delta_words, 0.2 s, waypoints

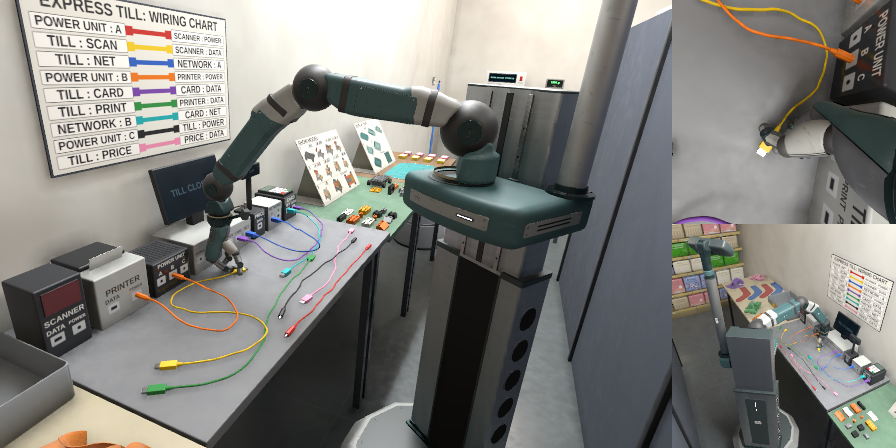R -251 536 1028, 47 80 38, -62 60 -50, 0, tips 54 53 111, 21 45 120, 5 37 70. Base. Camera 1343, 2 36 93, 100 -5 0

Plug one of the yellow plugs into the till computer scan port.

R right 1 down 1 near 1 tipaway 0t501495503i500500500m499500501 B500500500
